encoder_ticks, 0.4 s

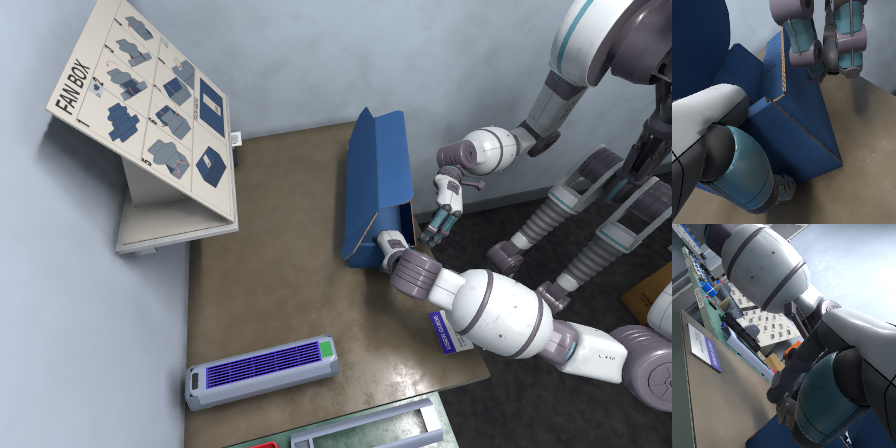R joints -2 11 5 137 57 -42 -62, 505 -139 94, 68 21 -70, 46 63 63, 0, tips 18 50 146, 33 60 153, 5 63 154. L joints 68 17 -58 90 81 -68 -62, 621 -169 31, 7 -21 -98, 36 92 -17, 6, tips 19 -48 152, 30 -72 153, 5 -78 154. Torso joints 474. Base. Camera 967 203 846, -29 -54 -79, -86 51 -3
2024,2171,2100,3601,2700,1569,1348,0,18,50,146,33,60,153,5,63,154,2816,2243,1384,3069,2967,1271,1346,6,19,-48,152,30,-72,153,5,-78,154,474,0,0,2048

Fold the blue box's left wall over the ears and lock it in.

2026,2171,2101,3600,2699,1568,1350,0,22,69,139,29,44,145,6,55,149,2807,2238,1382,3051,2969,1278,1327,0,21,-56,149,30,-68,151,5,-77,153,474,0,0,2048
